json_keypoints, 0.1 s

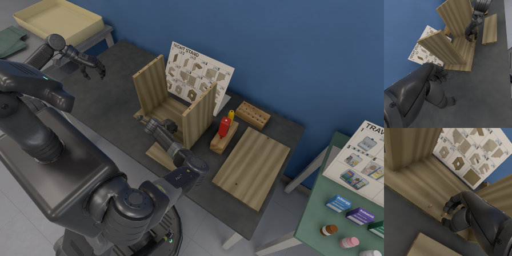R 433 106 50, -2 1 -100, 99 12 -2, 16, tips 15 31 124, 24 62 125, 6 62 125, -10 40 66, -21 39 59. L 355 509 273, 0 0 -100, -70 72 0, 50, tips 15 -14 125, 21 -79 126, 4 -79 126, -13 -80 122, -28 -82 109. Base. Camera 12 -408 1050, 44 36 -83, 63 -77 0
{"right": {"points": [435.4, 104.6, 170.4, 415.1, 103.6, 50.7, 451.2, 108.0, 50.1], "thumb": [15.0, 31.1, 124.1], "index": [23.8, 62.5, 125.4], "middle": [6.0, 62.4, 125.3], "ring": [-9.7, 40.0, 66.0], "little": [-21.4, 38.9, 59.5]}, "left": {"points": [354.5, 509.0, 393.0, 330.5, 533.9, 272.9, 379.3, 483.8, 273.1], "thumb": [15.3, -14.0, 124.5], "index": [20.6, -79.1, 125.6], "middle": [3.9, -78.9, 125.8], "ring": [-12.9, -79.7, 121.7], "little": [-27.5, -82.0, 109.0]}, "base": [0.0, 0.0, 0.000]}

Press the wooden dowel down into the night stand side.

{"right": {"points": [427.4, 98.9, 176.6, 408.9, 96.6, 56.7, 445.2, 100.7, 56.6], "thumb": [15.0, 30.9, 124.1], "middle": [6.0, 61.6, 125.3], "ring": [-9.8, 40.1, 66.1], "little": [-21.2, 38.9, 59.6]}, "left": {"points": [354.3, 509.1, 393.0, 330.3, 534.1, 272.9, 379.2, 483.9, 273.1], "thumb": [15.4, -14.0, 124.5], "index": [20.6, -79.0, 125.6], "middle": [3.9, -79.0, 125.8], "ring": [-12.9, -79.8, 121.7], "little": [-27.5, -82.2, 108.7]}}
